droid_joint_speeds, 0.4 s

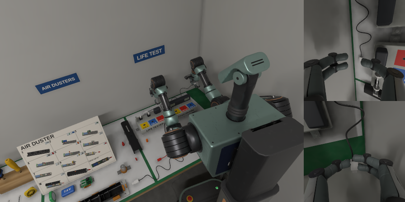R joints 52 -13 74 -17 -111 0, 670 -163 912, 26 -10 -96, 97 3 26, 7, tips 0 -15 130, 12 4 131, -12 13 130. L joints 38 -15 102 -19 -113 -3, 620 178 932, 45 6 -89, -89 -2 -45, 27, tips 0 23 130, 12 -21 131, -12 -21 131. Torso joints 594. Base. Camera -309 385 1731, 74 -15 -65, -29 -95 -12

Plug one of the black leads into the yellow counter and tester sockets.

[-0.11, -0.07, 0.77, -0.04, -0.06, -0.22, 1.00, 0.000, 0.003, -0.002, 0.000, -0.002, -0.002, 0.000, -0.005, -0.001, 0.00, 0.00, 0.00, 0.00, 0.00, 0.00, 0.79, 0.000, 0.000, 0.000, 0.000, 0.000, 0.000, 0.000, 0.000, 0.000, 0.000, 0.000, 0.000, 0.000]
